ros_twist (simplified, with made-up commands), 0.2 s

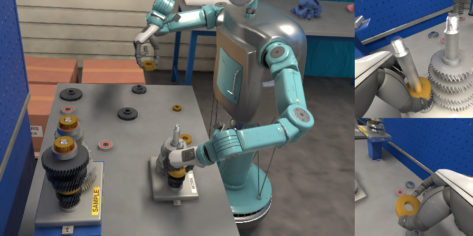R 541 60 261, -7 42 -91, 98 17 0, 29, tips 16 17 124, 16 76 125, 6 45 63. L 566 454 97, -10 -41 -91, -97 25 0, 28, tips 13 -18 124, 15 -77 125, 6 -45 62. Base. Camera 956 1228 879, -36 -74 -57, -92 37 10

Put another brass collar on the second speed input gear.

right_twist: {linear: {x: 0.000, y: 0.000, z: 0.000}, angular: {x: 0.00, y: 0.00, z: 0.00}}
right_gripper: {position: 0.014}
right_thumb: {thumb_x: 0.000, thumb_y: 0.000, thumb_z: 0.000}
right_index: {index_x: 0.000, index_y: 0.000, index_z: 0.000}
right_middle: {middle_x: 0.000, middle_y: 0.000, middle_z: 0.000}
left_twist: {linear: {x: -0.001, y: 0.003, z: -0.009}, angular: {x: 0.00, y: 0.00, z: 0.00}}
left_gripper: {position: 0.027}
left_thumb: {thumb_x: -0.010, thumb_y: 0.090, thumb_z: 0.020}
left_index: {index_x: -0.001, index_y: -0.082, index_z: 0.017}
left_middle: {middle_x: 0.000, middle_y: 0.000, middle_z: 0.000}
cmd_vel: {linear: {x: 0.000, y: 0.000}, angular: {z: 0.00}}
